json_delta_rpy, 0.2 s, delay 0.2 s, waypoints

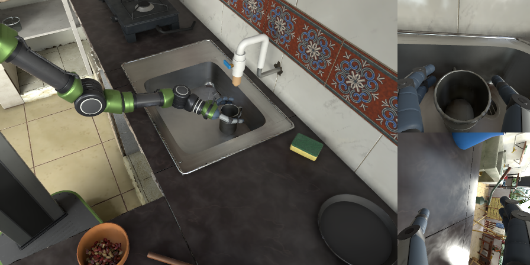R 665 -220 1036, 82 0 -57, 57 0 82, 126, tips 0 -75 146, 12 74 147, -12 74 147. L 464 842 894, 48 82 -31, 87 -50 0, 105, tips 0 62 146, 12 -61 147, -12 -60 147. Camera 937 120 1740, -45 48 -76, 73 69 0

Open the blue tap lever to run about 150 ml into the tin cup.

{"right": {"position": {"x": -0.1, "y": -0.9, "z": -0.2}, "rotation": {"roll": 0.1, "pitch": 0.5, "yaw": 0.0}, "index": {"index_x": 0.0, "index_y": -0.1, "index_z": 0.0}, "middle": {"middle_x": 0.0, "middle_y": -0.1, "middle_z": 0.0}}, "left": {"position": {"x": -15.0, "y": -27.9, "z": 50.0}, "rotation": {"roll": 0.2, "pitch": 0.4, "yaw": 0.1}, "thumb": {"thumb_x": 0.0, "thumb_y": 0.1, "thumb_z": -0.5}, "index": {"index_x": 0.0, "index_y": 0.4, "index_z": 0.2}, "middle": {"middle_x": 0.0, "middle_y": -0.4, "middle_z": -0.1}}}
